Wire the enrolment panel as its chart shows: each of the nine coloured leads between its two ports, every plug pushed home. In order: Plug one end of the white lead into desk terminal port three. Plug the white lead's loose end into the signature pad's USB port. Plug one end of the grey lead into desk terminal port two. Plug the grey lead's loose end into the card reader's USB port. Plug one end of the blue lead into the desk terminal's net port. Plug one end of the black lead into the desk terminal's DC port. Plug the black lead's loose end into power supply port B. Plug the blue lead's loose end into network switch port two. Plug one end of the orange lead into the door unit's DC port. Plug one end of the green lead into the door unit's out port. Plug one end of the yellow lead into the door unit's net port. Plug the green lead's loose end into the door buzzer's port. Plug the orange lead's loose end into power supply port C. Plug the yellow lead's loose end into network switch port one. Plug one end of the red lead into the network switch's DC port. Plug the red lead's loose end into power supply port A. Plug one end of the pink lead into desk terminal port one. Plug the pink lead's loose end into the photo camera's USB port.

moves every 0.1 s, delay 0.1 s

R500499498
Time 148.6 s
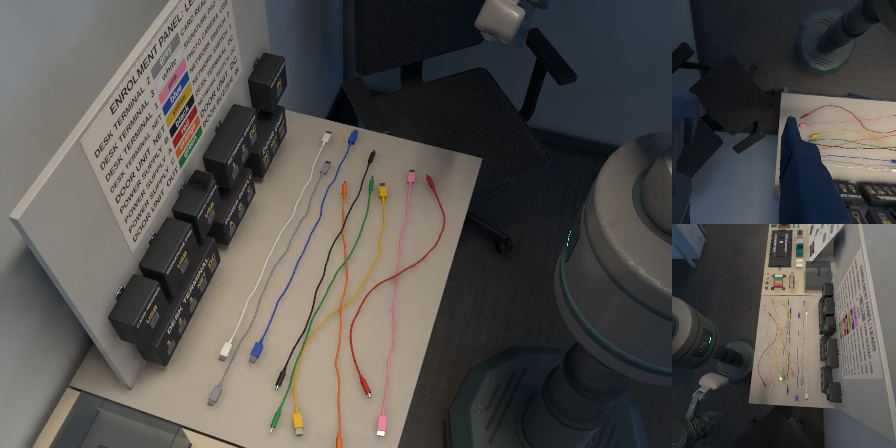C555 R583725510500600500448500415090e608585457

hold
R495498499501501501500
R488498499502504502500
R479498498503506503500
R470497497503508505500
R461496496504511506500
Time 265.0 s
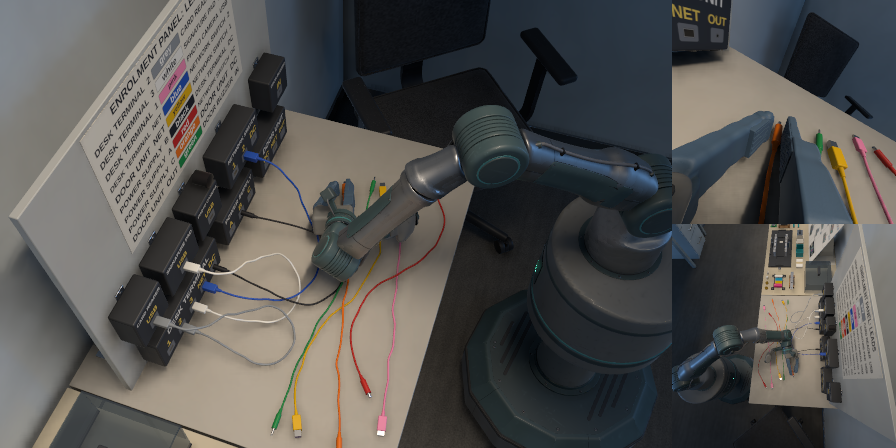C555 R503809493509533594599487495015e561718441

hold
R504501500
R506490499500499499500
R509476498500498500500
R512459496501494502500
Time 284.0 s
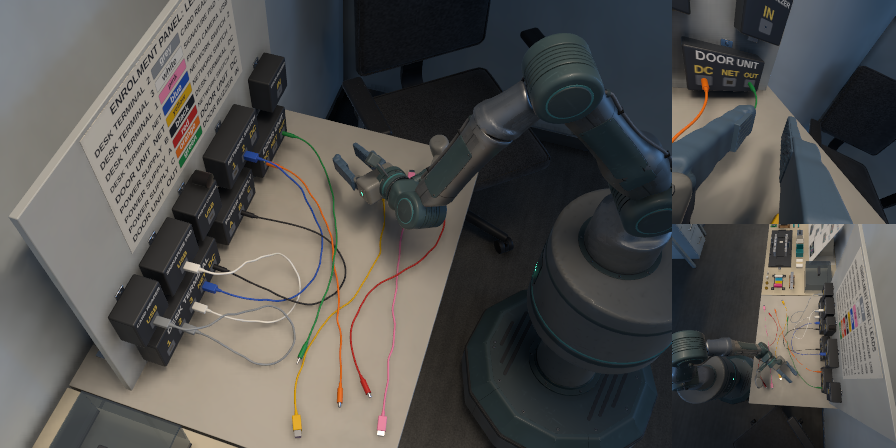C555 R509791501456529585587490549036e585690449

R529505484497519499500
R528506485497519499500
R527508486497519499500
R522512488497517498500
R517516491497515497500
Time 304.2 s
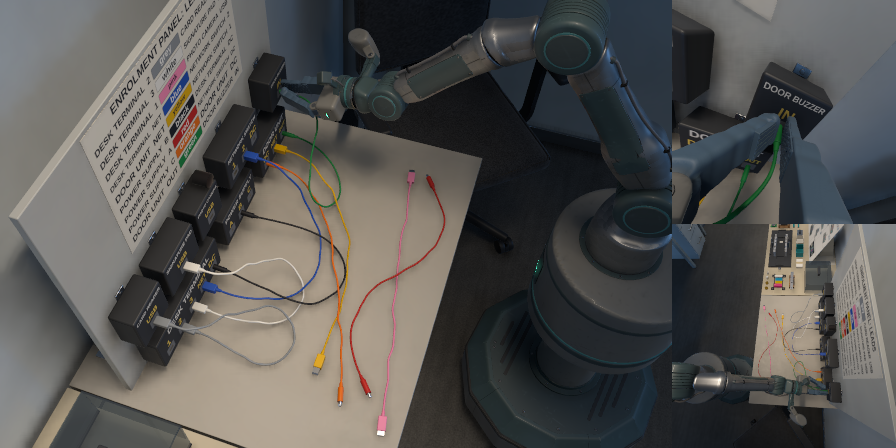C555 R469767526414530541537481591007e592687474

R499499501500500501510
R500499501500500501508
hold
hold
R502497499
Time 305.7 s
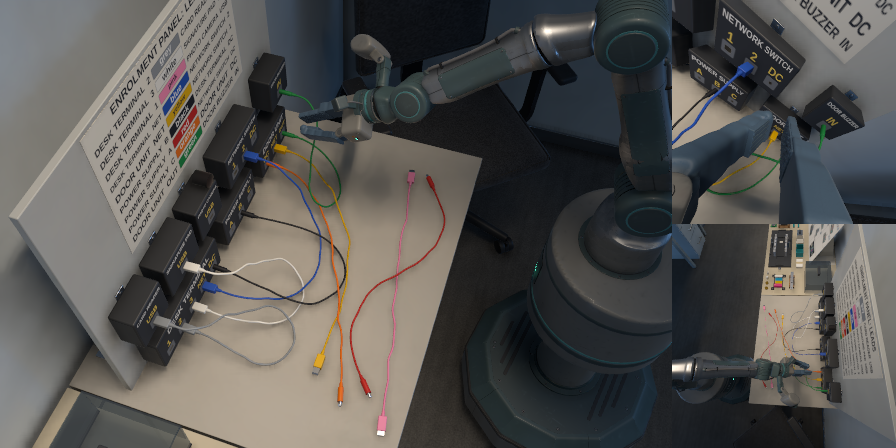C555 R481763494419553525508468595016e610676462

R506512446500483488500
R506510446499483490500
R505509447499482491500
R505508447498481492500
R505508449497481493500
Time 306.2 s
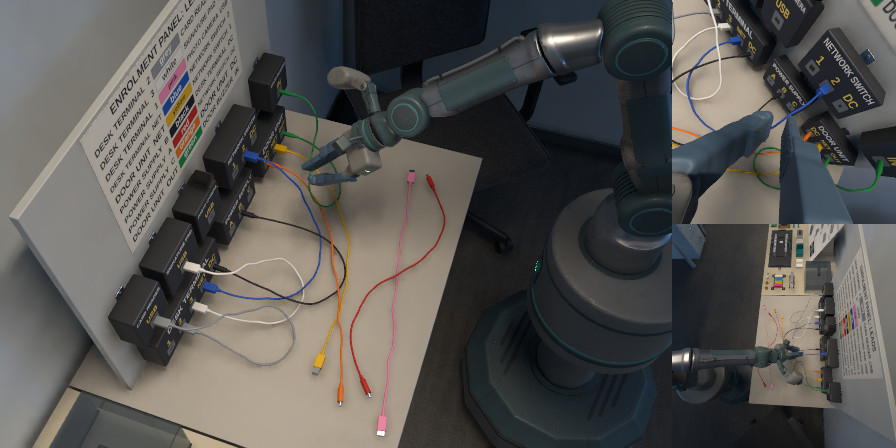C555 R483770467427568501474470592016e611675458

R506507450497481494520
R506506451496481495500
R507506451496481495500
R507507452496481496500
R506506452495481498500
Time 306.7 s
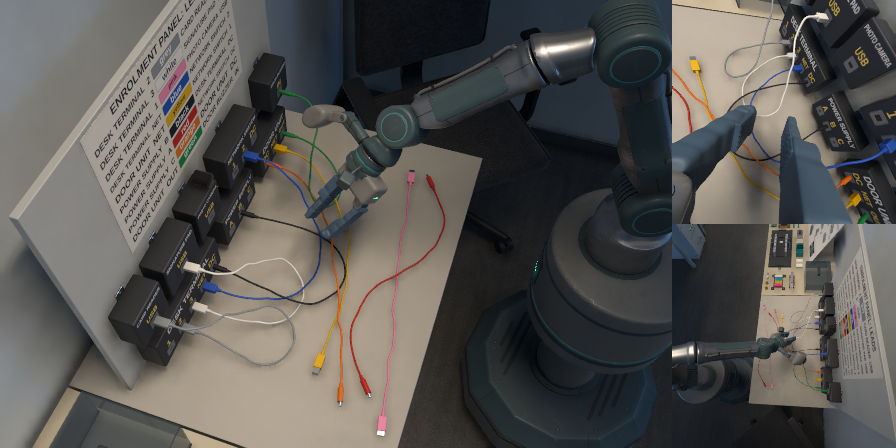C555 R486774442438574475443479580036e607677455

R506505453494481499500
R507505454493481499500
R507504454493481500500
R506503455493481501500
R506502455492481502500
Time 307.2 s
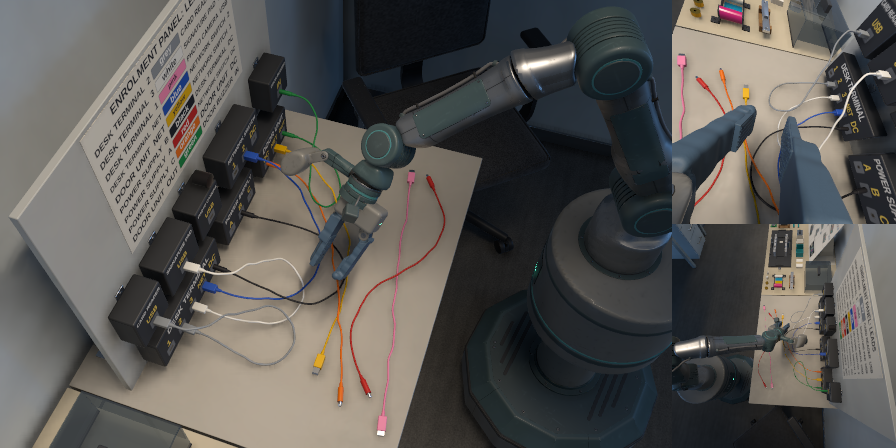C555 R488777418452571449420487558036e600680453

R506503456491482503500
R507503456491483504500
R507502456490483504500
R507502457490483505500
R506503458489484506500
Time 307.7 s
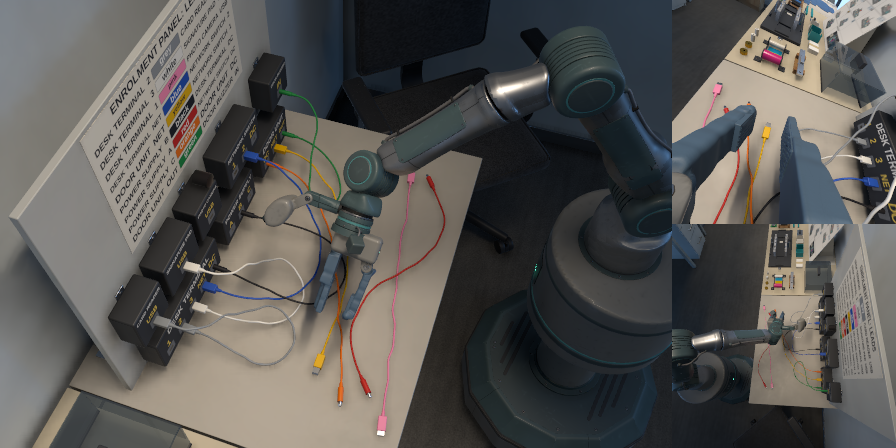C555 R490779395467560427406488533036e591686449

R507505458488485506500
R507508459488485506500
R506518461488486505500
R506528466488488504500
R504538479490493500500
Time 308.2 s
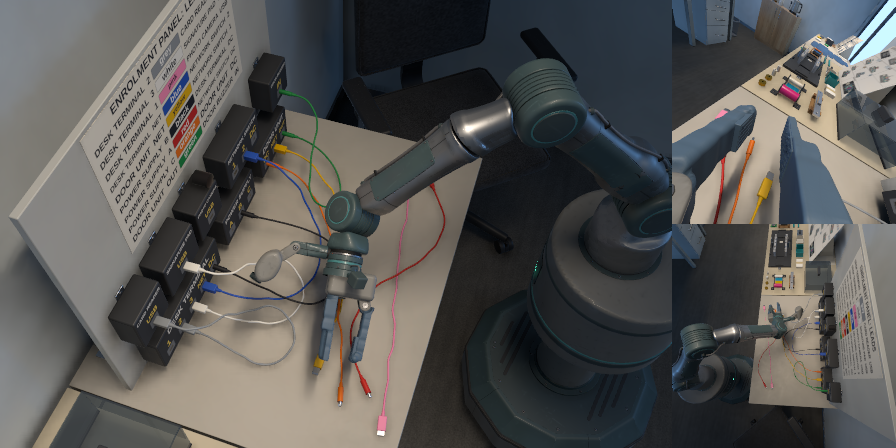C555 R493785374484542411402483510036e578696443

R503540492493497498500
R502535499496499497500
R502526500498499498500
R501513501
R501504501
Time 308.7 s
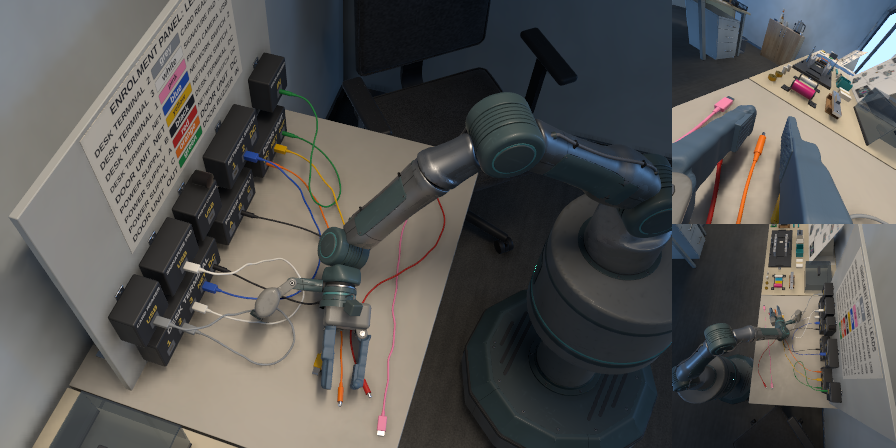C555 R493802370490534407401486506036e566711440

hold
hold
R507505502500500500480
R512510503
R511512503
R506509501
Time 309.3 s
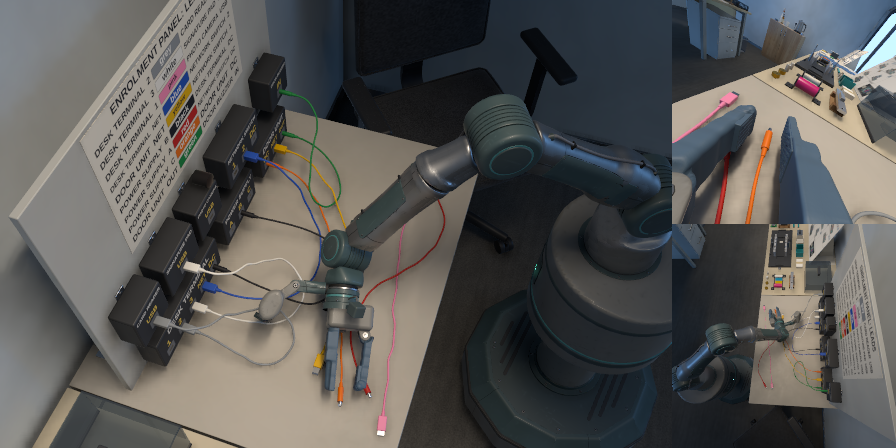C555 R495805370490534407401486506035e565712441

R503508501
R502507500
R501506500
R501504500
R501504500
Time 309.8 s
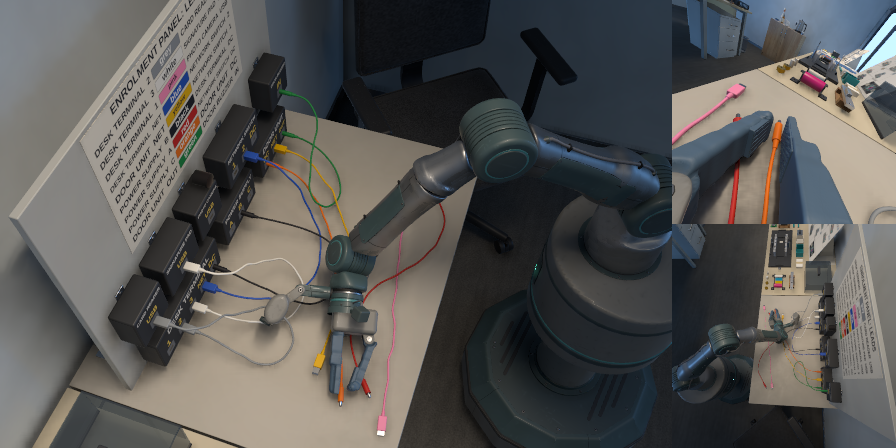C555 R497809370490534406401486506015e563714440

hold
hold
R501504500500500500485
hold
hold
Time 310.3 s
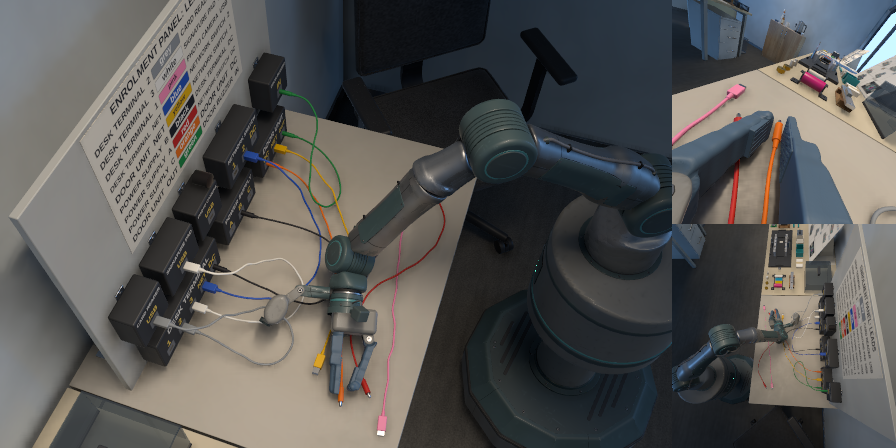C555 R497809370490533406401487506015e563715440

hold
hold
R499503501501501501500
R499495501
R499482501502502501500
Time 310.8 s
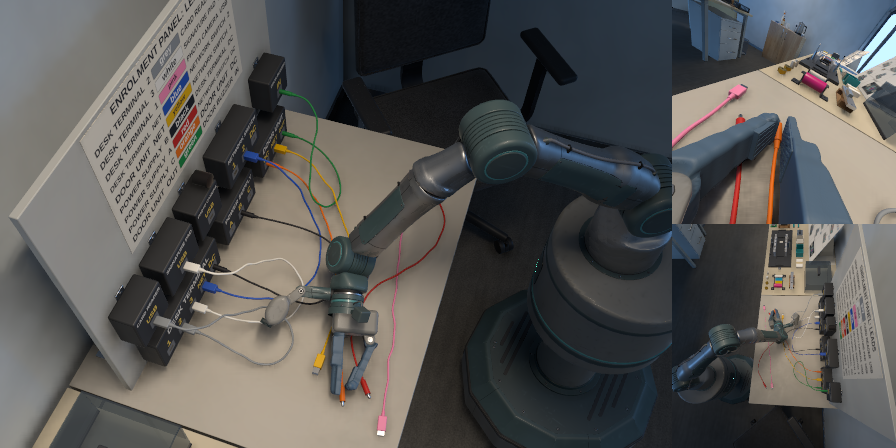C555 R497809370490533406401487506008e563715440

R500464501503502502500
R502449501505502503500
R502447504506504503500
R502452511508507501500
R505468519509510497500
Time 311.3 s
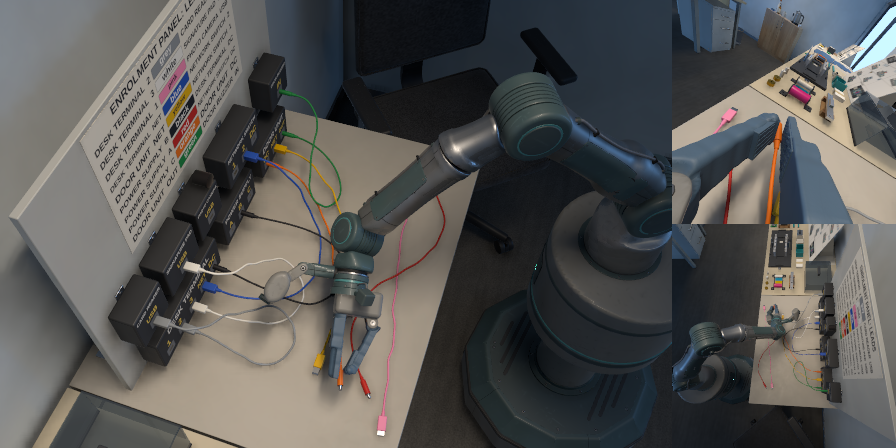C555 R497790372484540410402483510008e574701441

R507486527510511493500
R509502532510513491500
R509506534510514491500
R511506534510514491500
R511506535510515491500
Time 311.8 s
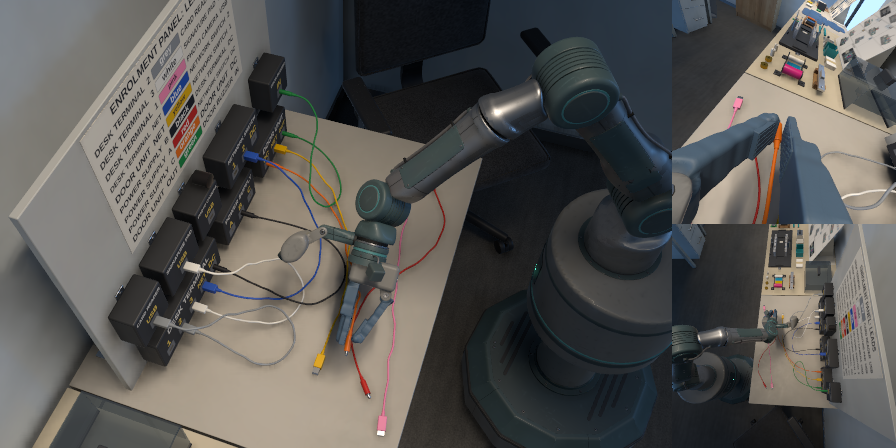C555 R501786386471557423405492530008e588688445

R511506536510515492500
R511506536510516493500
R510505536509516494500
R508504535509517495500
R506502535509517496500
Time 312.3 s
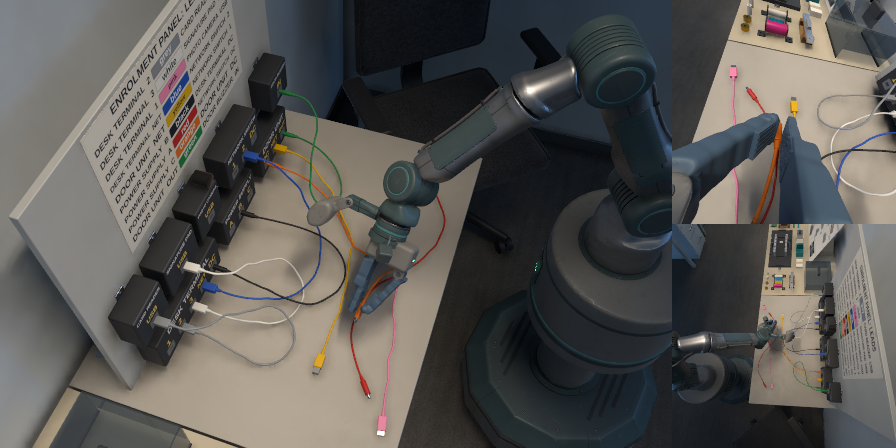C555 R506790405461572442416498555008e600680449

R503500534509518498500
R500498534508518499500
R497496532507519501500
R494493531506519502500
R493491530506518504500
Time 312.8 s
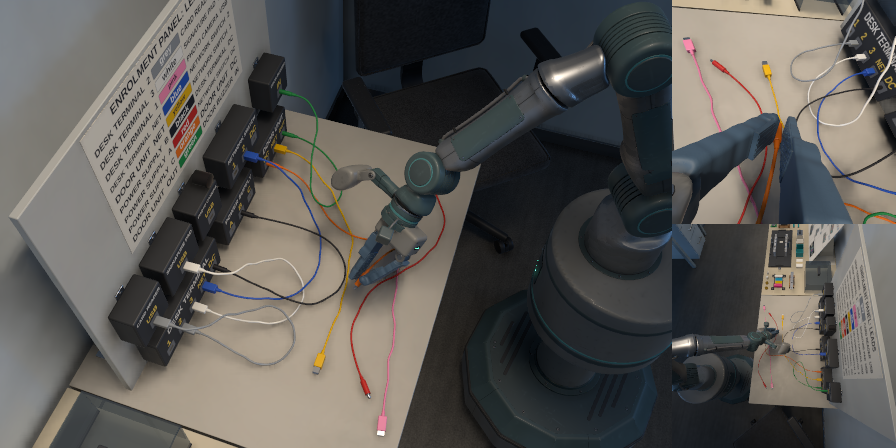C555 R506790422447579467438491578008e609676450

R490489529505518506500
R487487527504518507500
R485486525503518508500
R483484524502517509500
R482482523501517511500
